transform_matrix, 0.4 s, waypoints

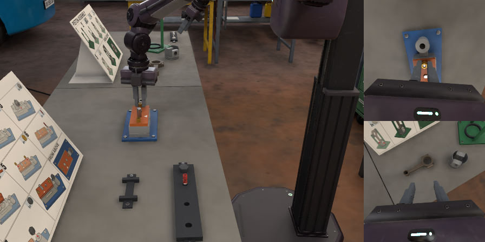R 464 -370 199, 51 -19 -84, -34 -94 0, 45. L 575 156 74, 0 0 -100, -100 8 0, 13. Base. Camera 369 1248 576, 5 -89 -46, -100 -6 0
right matrix: 0.788 -0.342 0.512 0.464 -0.286 -0.940 -0.187 -0.370 0.545 0.001 -0.838 0.199; gripper: 0.045
left matrix: -0.075 -0.997 0.004 0.575 -0.997 0.075 -0.003 0.156 0.002 -0.004 -1.000 0.074; gripper: 0.013
base: 0.000 0.000 0.000

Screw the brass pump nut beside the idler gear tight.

right matrix: 0.788 -0.342 0.512 0.463 -0.285 -0.940 -0.189 -0.370 0.546 0.003 -0.838 0.200
left matrix: -0.073 -0.997 0.004 0.574 -0.997 0.073 0.003 0.158 -0.003 -0.004 -1.000 0.074; gripper: 0.030
